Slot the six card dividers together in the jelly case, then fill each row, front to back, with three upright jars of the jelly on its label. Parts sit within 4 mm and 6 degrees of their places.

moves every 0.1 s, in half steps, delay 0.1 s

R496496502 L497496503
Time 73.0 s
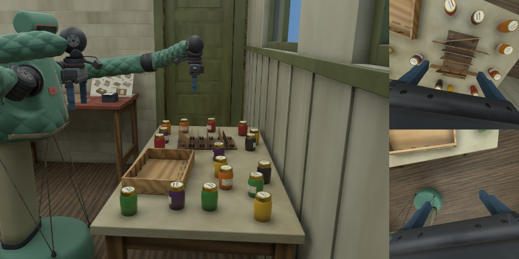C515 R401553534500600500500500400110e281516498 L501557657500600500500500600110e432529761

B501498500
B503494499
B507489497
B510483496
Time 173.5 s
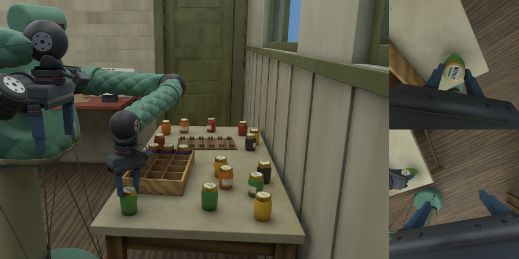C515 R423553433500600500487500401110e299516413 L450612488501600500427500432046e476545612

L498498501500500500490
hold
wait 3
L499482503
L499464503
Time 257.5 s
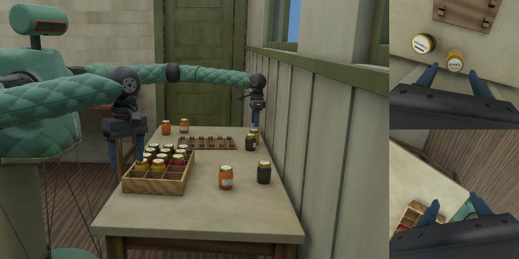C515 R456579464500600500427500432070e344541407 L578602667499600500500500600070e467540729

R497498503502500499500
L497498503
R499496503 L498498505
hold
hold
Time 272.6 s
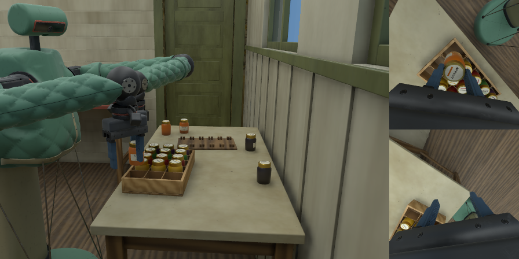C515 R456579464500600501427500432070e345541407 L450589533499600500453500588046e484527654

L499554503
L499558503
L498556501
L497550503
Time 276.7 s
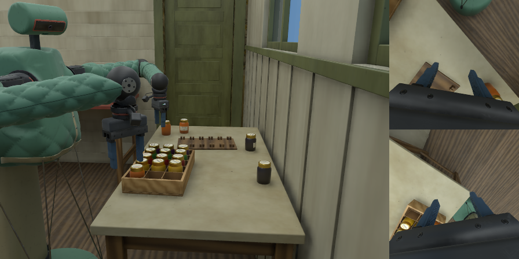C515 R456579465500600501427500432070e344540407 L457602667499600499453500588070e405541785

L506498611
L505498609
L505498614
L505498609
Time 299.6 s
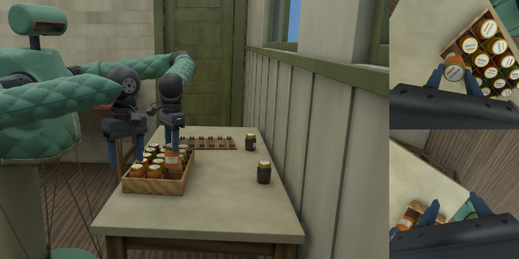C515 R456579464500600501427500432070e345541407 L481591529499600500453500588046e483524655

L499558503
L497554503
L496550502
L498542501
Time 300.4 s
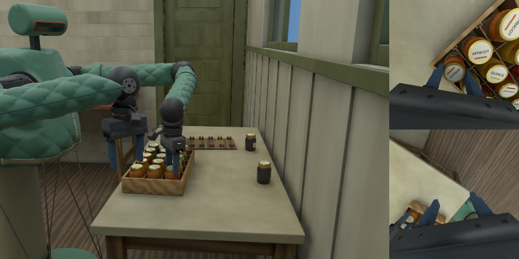C515 R456579464500600501427500432070e345541407 L481610529499600499453500588048e485534655

L499498503
hold
hold
hold
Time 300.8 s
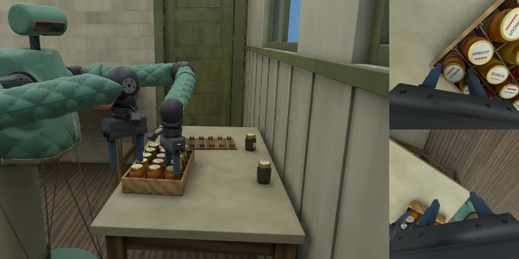C515 R456579464500600501427500432070e345541407 L481610529499600499453500588055e485535655

L499482503
L499464503e499486492
L499436503e497468493
L499410503
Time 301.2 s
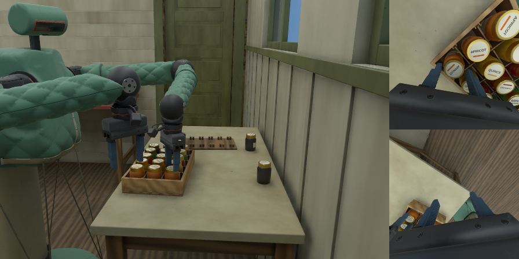C515 R456579464500600501427500432070e345541407 L482603529499600499453500588055e484530655

L502392505
L506390508
L513396514
L520418520
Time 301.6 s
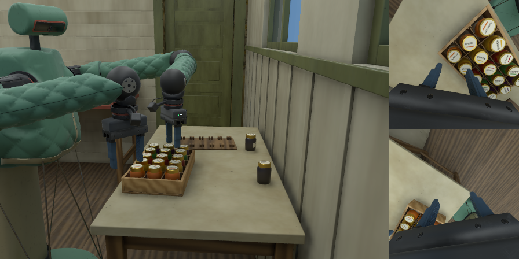C515 R456579464500600501427500432070e345541407 L483581531499600499453500588055e483519658

L535448528
L541476534
L535490530502500499500
L522496521
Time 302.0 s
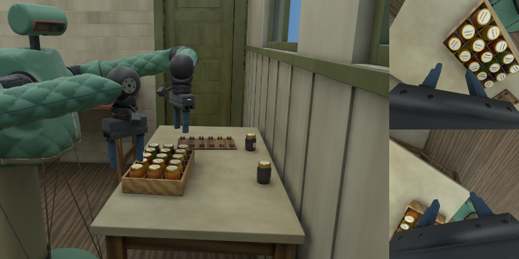C515 R456579465500600501427500432070e345541407 L491574536499600499453500588055e482516663

L509496511
hold
hold
hold
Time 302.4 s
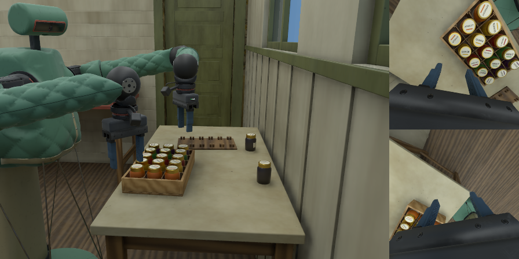C515 R456579464500600501427500432070e345541407 L493574538499600500453500588055e482516664

hold
hold
hold
hold
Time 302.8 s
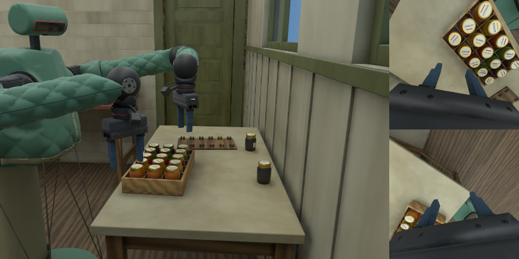C515 R456579464500600501427500432070e345541407 L493574538499600500453500588055e482516664

hold
hold
hold
hold
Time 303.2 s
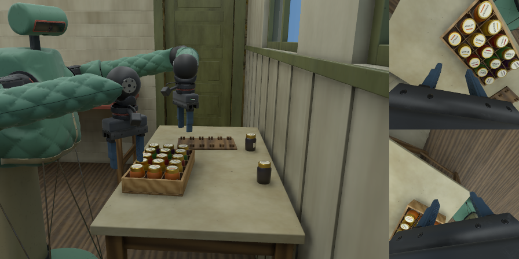C515 R456579464500600501427500432070e345541407 L493574538499600500453500588055e482516664

done
